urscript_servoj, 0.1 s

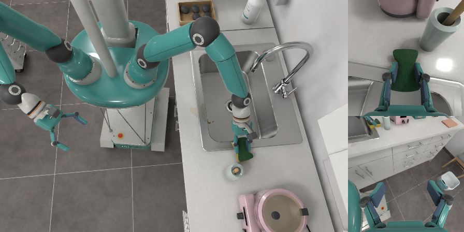R joints -19 7 118 32 31 95, 453 -6 1125, 35 67 -65, 93 -31 18, 96. L joints 59 17 106 66 20 74, 408 620 941, 63 21 -75, 30 -95 -1, 40. Torso joints 536. Camera 646 341 1920, -35 -2 -94, -7 100 1
servoj([-0.3385, 0.1182, 2.0533, 0.5588, 0.5343, 1.6496]) # right
rq_move(0) # right
servoj([1.0273, 0.2908, 1.8586, 1.1489, 0.3450, 1.2992]) # left
rq_move(149) # left
set_torso([0.536])

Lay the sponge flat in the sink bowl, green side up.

servoj([-0.3413, 0.1212, 2.0502, 0.5555, 0.5338, 1.6547]) # right
servoj([1.0456, 0.3305, 1.7948, 1.0980, 0.3579, 1.3682]) # left
rq_move(154) # left
